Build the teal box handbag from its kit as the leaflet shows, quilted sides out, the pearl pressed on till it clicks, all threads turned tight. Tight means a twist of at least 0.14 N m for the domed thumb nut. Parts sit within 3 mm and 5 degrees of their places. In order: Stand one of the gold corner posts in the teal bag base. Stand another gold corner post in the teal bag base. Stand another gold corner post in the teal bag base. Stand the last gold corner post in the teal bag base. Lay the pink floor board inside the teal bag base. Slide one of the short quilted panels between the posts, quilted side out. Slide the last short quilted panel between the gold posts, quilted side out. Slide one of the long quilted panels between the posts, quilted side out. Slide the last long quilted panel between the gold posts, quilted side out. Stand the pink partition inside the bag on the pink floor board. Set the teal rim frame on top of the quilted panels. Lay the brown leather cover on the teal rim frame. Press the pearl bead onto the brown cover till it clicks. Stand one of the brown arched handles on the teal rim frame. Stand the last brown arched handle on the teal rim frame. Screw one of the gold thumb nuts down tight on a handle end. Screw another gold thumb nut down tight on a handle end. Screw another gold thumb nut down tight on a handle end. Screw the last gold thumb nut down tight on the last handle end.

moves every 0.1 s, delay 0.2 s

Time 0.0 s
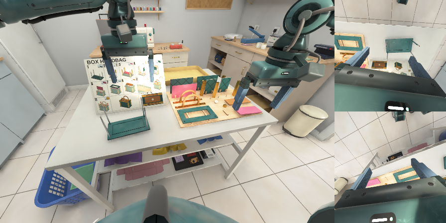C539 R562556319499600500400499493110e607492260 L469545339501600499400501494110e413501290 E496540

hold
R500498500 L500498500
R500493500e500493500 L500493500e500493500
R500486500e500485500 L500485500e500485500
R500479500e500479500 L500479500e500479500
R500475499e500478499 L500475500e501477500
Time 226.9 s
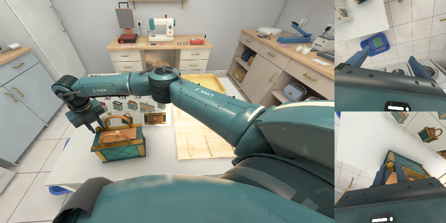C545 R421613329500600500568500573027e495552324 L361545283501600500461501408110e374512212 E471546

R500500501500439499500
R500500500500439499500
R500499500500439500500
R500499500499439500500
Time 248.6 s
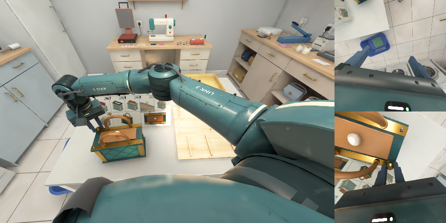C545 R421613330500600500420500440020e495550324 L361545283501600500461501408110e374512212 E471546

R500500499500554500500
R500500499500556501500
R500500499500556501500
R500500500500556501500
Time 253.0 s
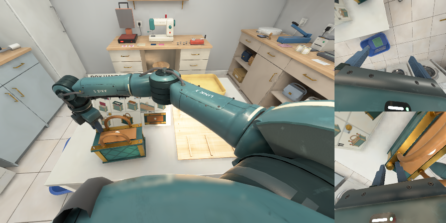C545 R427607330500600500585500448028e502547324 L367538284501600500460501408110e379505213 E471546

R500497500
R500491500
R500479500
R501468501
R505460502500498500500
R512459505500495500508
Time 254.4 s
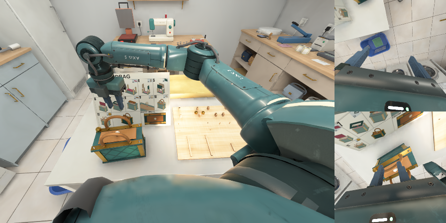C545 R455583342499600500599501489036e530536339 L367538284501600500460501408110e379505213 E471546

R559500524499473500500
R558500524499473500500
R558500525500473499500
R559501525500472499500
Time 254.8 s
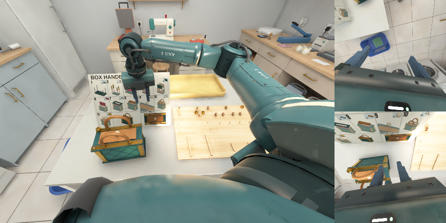C545 R480583352499600500596501529036e554537342 L367538284501600501460501408110e379505213 E471546

R559502524500472499500
R559505524500473499500
R558514524500473499500
R558525524499472500500
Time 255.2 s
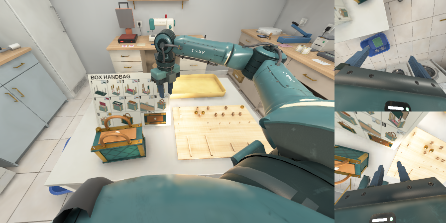C545 R505583362500600500576500565036e576537338 L367538284501600500460501408110e379505213 E471546

R558536524499472500500
R559543525500473500500
R558546525501473500500
R557546523500473500500
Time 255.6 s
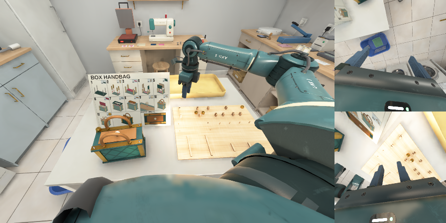C545 R529593373500600499545501589036e591540330 L367538284501600501460501408110e379505213 E471546

R551546521500475499500
R542546518501480499500
R527542512501486500500
R515535506500492500500
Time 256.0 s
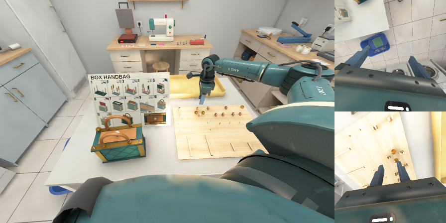C545 R553613382500600499509501600036e599544325 L367538284501600501460501408110e379505213 E471546

R505523502
R501512500501499500500
hold
R500501500500500500500
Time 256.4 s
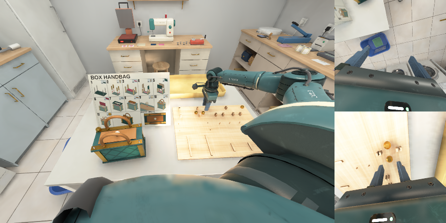C545 R561627386500600499495501600036e598548325 L367538284501600500460501408110e379505213 E471546

hold
hold
hold
R499501499
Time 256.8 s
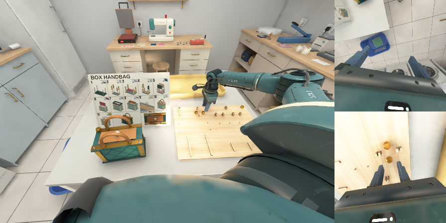C545 R562629386500600500495500600036e597549325 L367538284501600500460501408110e379505213 E471546

R498504499
R498511499
R498516499500500501500e496502503
R498518499
R500517500
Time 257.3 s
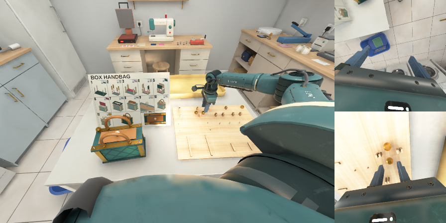C545 R561631386500600500495500600036e597550325 L367538284501600500460501408110e379505213 E471546

R500513499
R500507499
R500503500
hold
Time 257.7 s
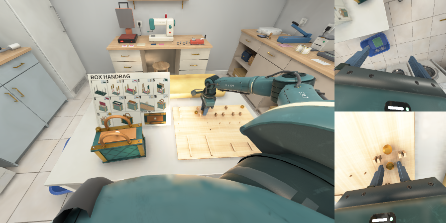C545 R553644386499600500494500600036e588558327 L361545283501600500461501408110e374512212 E471546

R500500500
R500500500500500500464
hold
hold
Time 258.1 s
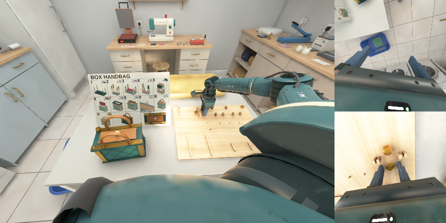C545 R553645386499600500494500600036e588558327 L361545283501600500461501408110e374512212 E471546

hold
hold
hold
hold
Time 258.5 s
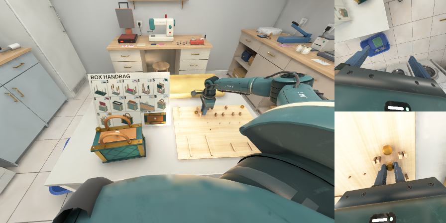C545 R553645386499600500494500600021e588558327 L361545283501600500461501408110e374512212 E471546

hold
R500497500
R500492500
R499481500
R498471499
R494463496500496500500
R487458493500491500500
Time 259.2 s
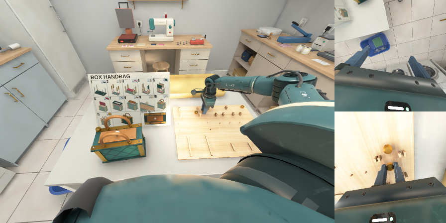C545 R553641386499600500494500600021e589557326 L361545283501600500461501408110e374512212 E471546

R475455486500485500500
R463455479499479500500
R454455473499473500500
R449455470499469500500
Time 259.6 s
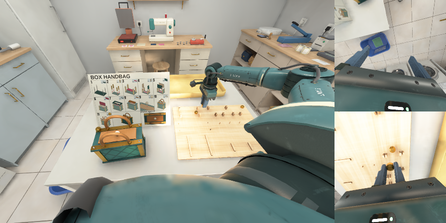C545 R547624382499600500482499598021e593551325 L361545283501600500461501408110e374512212 E471546

R447455469500468500500
R446456469500468500500e477489517
R446462469499467500500
R446468469499467500500
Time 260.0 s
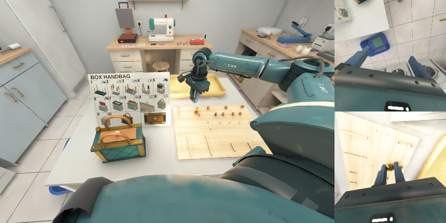C545 R527604370499600500443499582021e590548327 L361545283501600500461501408110e374512212 E471546

R447480468499468500500
R447490469500468500500
R447497469500468500500
R447499469500468500500
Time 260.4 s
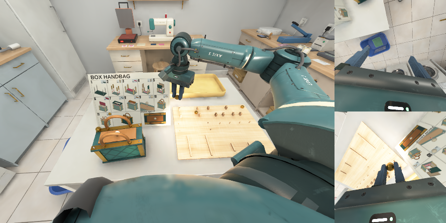C545 R505591357500600500411500546021e577545335 L361545283501600500461501408110e374512212 E471546

R447500469500468500500e453498511
R447500469500468501500e450496508
R447500469500468501500
R447500469500468500500
